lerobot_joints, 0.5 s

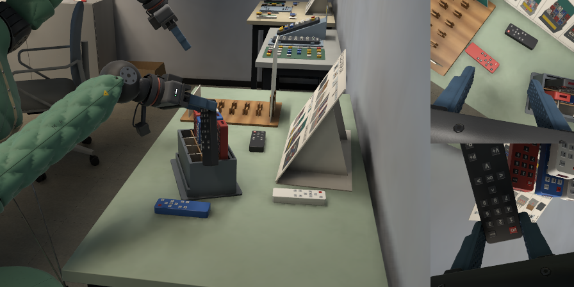R joints 55 58 -48 126 49 -50 13, 778 -197 236, 78 49 -39, -62 71 -33, 42. L joints 135 41 -119 128 -96 78 -78, 667 151 306, 52 19 -83, 32 -95 -1, 68. Torso joints 567. Base. Camera 937 -1290 617, -11 91 -39, 99 12 0
{"right_j1.pos": 55.3, "right_j2.pos": 58.2, "right_j3.pos": -47.8, "right_j4.pos": 125.8, "right_j5.pos": 48.6, "right_j6.pos": -49.9, "right_j7.pos": 13.0, "right_grip.pos": 38, "left_j1.pos": 135.2, "left_j2.pos": 40.5, "left_j3.pos": -119.5, "left_j4.pos": 128.1, "left_j5.pos": -96.2, "left_j6.pos": 78.3, "left_j7.pos": -78.0, "left_grip.pos": 62, "t1.pos": 567.5, "forward.pos": 0.0, "left.pos": 0.0, "turn_left.pos": 0.0}

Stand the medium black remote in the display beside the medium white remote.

{"right_j1.pos": 47.2, "right_j2.pos": 47.1, "right_j3.pos": -40.9, "right_j4.pos": 130.1, "right_j5.pos": 22.7, "right_j6.pos": -63.7, "right_j7.pos": 46.6, "right_grip.pos": 29, "left_j1.pos": 135.2, "left_j2.pos": 40.4, "left_j3.pos": -119.5, "left_j4.pos": 128.2, "left_j5.pos": -96.3, "left_j6.pos": 78.3, "left_j7.pos": -77.9, "left_grip.pos": 62, "t1.pos": 568.4, "forward.pos": 0.0, "left.pos": 0.0, "turn_left.pos": 0.0}
